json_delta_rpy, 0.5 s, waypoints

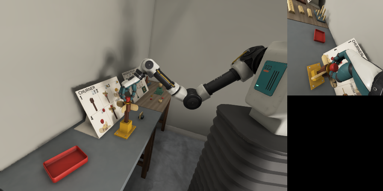R 592 -232 237, 0 -1 -100, 90 44 0, 24, tips 16 28 124, 24 66 125, 6 67 125, -10 43 56, -22 42 51. Base. Camera 474 477 563, 3 -92 -38, -99 -8 11

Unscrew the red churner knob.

{"arm": {"position": {"x": 0.7, "y": -0.5, "z": 0.9}, "rotation": {"roll": 0.3, "pitch": 0.0, "yaw": 54.7}, "grip": 0.10, "thumb": {"thumb_x": 0.0, "thumb_y": 18.8, "thumb_z": -5.7}, "index": {"index_x": -1.2, "index_y": -8.1, "index_z": -1.9}, "middle": {"middle_x": -0.1, "middle_y": -8.8, "middle_z": -3.1}, "ring": {"ring_x": -0.1, "ring_y": 0.2, "ring_z": -0.1}, "little": {"little_x": 0.4, "little_y": 0.0, "little_z": -0.1}}, "base": {"forward": 0.0, "left": -0.1, "turn_left": 0.0}}
